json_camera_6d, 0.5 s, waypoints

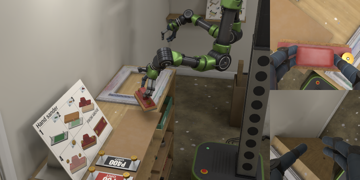R 226 -375 2409, -41 66 63, 88 9 47, 28, tips 0 -24 145, 12 22 146, -12 22 147. L 50 9 1714, -33 88 34, -28 -43 86, 58, tips 0 38 145, 12 -38 146, -12 -37 146. Base. Camera 1781, -3 -89 -45
{"right": {"position": [0.226, -0.375, 2.409], "rotation": [-0.252, -0.745, 0.618, 0.879, 0.091, 0.468], "gripper": 0.028, "thumb": [0.000, -0.024, 0.145], "index": [0.012, 0.022, 0.146], "middle": [-0.012, 0.022, 0.147]}, "left": {"position": [0.050, 0.009, 1.714], "rotation": [-0.901, -0.187, -0.392, -0.283, -0.433, 0.856], "gripper": 0.058, "thumb": [0.000, 0.038, 0.145], "index": [0.012, -0.038, 0.146], "middle": [-0.012, -0.037, 0.146]}, "base": [0.000, 0.000, 0.000]}

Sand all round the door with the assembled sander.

{"right": {"position": [0.226, -0.375, 2.409], "rotation": [-0.252, -0.745, 0.618, 0.879, 0.092, 0.469], "gripper": 0.029, "thumb": [0.000, -0.024, 0.145], "index": [0.012, 0.022, 0.147], "middle": [-0.012, 0.021, 0.146]}, "left": {"position": [0.091, -0.045, 1.835], "rotation": [-0.907, -0.410, -0.099, 0.118, -0.471, 0.874], "gripper": 0.043, "thumb": [0.000, 0.009, 0.137], "index": [0.012, -0.012, 0.141], "middle": [-0.012, -0.014, 0.142]}, "base": [0.000, 0.000, 0.000]}
